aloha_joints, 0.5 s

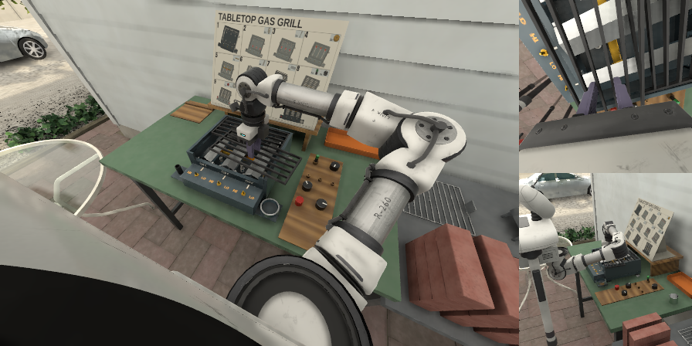R joints 27 106 -84 109 -72 90 0, 640 228 1013, 0 0 -100, 99 -13 0, 30. Torso joints 639. Base. Head 24 50. Camera 241 31 1426, 59 26 -77, 41 -91 0
[0.474, 1.858, -1.462, 1.906, -1.264, 1.572, 0.009, 0.27, 0.639, 0.000, 0.000, 0.000, 0.417, 0.873]

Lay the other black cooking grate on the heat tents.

[0.236, 1.849, -1.516, 1.744, -1.290, 1.568, -0.039, 0.01, 0.639, 0.000, 0.000, 0.000, 0.416, 0.873]
